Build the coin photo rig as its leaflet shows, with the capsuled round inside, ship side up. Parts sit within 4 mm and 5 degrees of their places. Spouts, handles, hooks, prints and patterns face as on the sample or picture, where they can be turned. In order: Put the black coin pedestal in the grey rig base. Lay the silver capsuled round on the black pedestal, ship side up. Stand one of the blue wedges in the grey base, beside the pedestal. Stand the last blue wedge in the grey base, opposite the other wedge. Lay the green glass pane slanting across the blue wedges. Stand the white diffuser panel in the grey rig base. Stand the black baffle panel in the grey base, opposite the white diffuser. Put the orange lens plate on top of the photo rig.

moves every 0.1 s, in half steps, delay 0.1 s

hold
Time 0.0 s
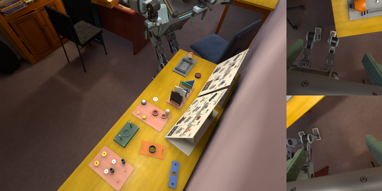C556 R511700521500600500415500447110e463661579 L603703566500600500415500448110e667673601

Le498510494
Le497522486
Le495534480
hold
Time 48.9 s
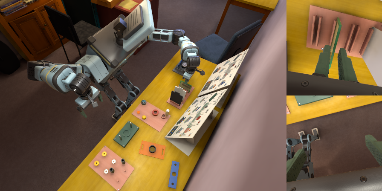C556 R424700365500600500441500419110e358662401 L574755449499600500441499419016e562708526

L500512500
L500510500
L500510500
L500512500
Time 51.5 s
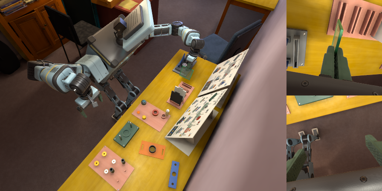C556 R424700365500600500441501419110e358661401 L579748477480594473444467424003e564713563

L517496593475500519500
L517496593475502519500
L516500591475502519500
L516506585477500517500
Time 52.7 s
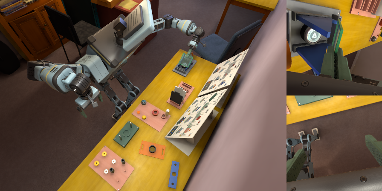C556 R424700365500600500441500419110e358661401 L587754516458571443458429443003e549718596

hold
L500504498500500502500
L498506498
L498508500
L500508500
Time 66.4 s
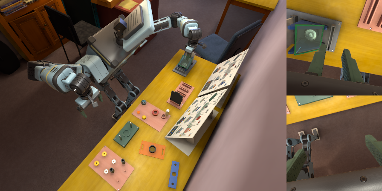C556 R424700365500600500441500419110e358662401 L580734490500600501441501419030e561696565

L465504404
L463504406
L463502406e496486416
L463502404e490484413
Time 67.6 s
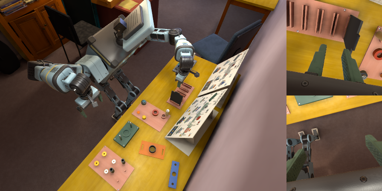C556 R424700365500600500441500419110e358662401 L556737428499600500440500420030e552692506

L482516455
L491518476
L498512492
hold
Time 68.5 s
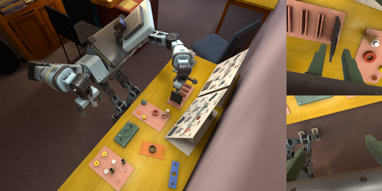C556 R424700365500600500441500419110e358662401 L552740419500600500440500420024e546694496

L500512500
L500512500
L500512500
L500512500
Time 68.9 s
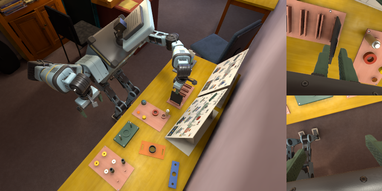C556 R424700365500600500441500419110e358662401 L552743419500600500441500419018e546695496

L500510500
L500510500
L500512500
L500512500
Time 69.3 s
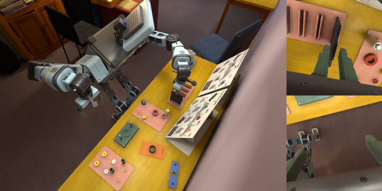C556 R424700365500600500441500419110e358662401 L552745419500600500441500419018e547697496

L500510500
L500510500
L498512500
L498512500
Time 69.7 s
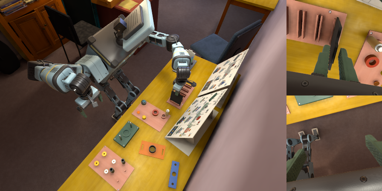C556 R424700365500600500441500419110e358662401 L552747419500600500441500419018e547698496

L500512500
L502510500
L500508500
L500504500
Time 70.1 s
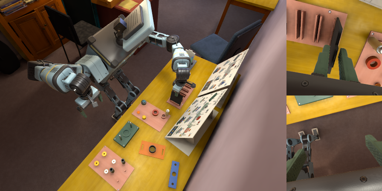C556 R424700365500600500441500419110e358662401 L552750419500600500441500419018e547700496

L500502500
hold
hold
L500500500500500500482
L500498500
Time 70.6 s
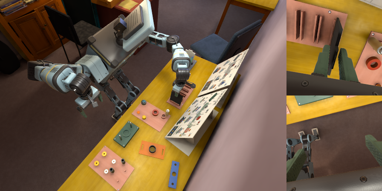C556 R424700365500600500441500419110e358662401 L552751419500600500441500419018e548700497

L500488500
L500476500
L500462502
L502452510
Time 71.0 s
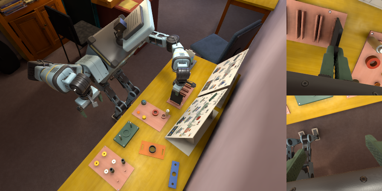C556 R424700365500600500441500419110e358662401 L552748419500600500441500419005e547699496

L510452535e516472535
L519460563e535474562
L524476583e544482582
L524488591e544490590
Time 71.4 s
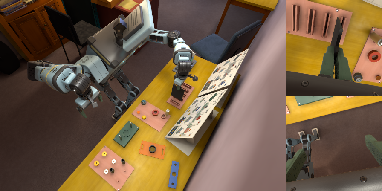C556 R424700365500600500441501419110e358662401 L554739427500600500441500419005e551693504

L525498595e540498592
L525500595
L525500595
L525500595
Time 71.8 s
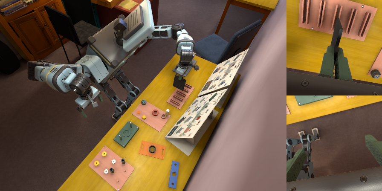C556 R424700365500600500441501419110e358662401 L560737447500600500441500419005e560692524

L525500595
L525502595e507504592
L525500595e501504594
L525500595e498510590
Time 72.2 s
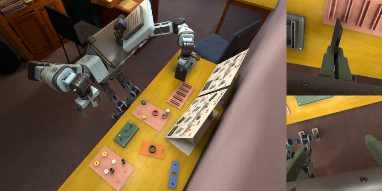C556 R424700365500600500441501419110e358662401 L565737469500600500441499419005e563694545

L525500593e492510588
L526504589
L522508579
L517510565
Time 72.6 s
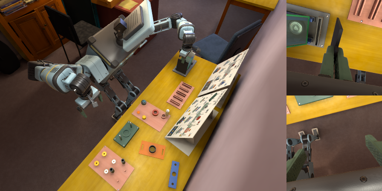C556 R424700365500600500441501419110e358662401 L571738489499600500441499419005e562697565

L512514543
L507516522
L502510508
L500504502
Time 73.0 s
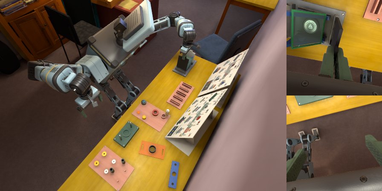C556 R424700366500600500441500419110e358662401 L574741499499600500441499419005e560700574

L500500500500500502500
hold
hold
L500500500
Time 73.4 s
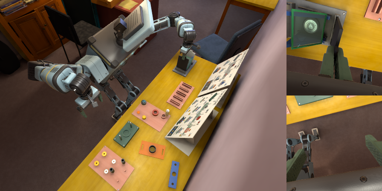C556 R424700365500600500441500419110e358662401 L574741500498600500441499419005e559700574

L500502500500500498500
L500504500502500498500
L500506500502500498500
L500510500
L500512500
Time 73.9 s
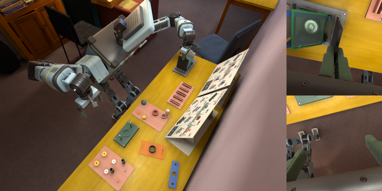C556 R424700365500600500441500419110e358662401 L574742500500600501441500419005e560700574

L500510500
L500510500
L500510500
L500510500
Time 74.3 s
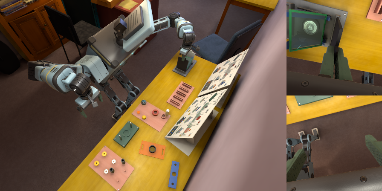C556 R424700365500600500441500419110e358662401 L574745500500600501441500419005e560702574

L500512500
L500512500
L500510500
L500510500
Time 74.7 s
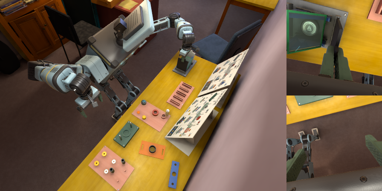C556 R424700365500600500441500419110e358662401 L574747500500600501441500419005e560703575

L500510500
L500510500
L500508500
L500506500
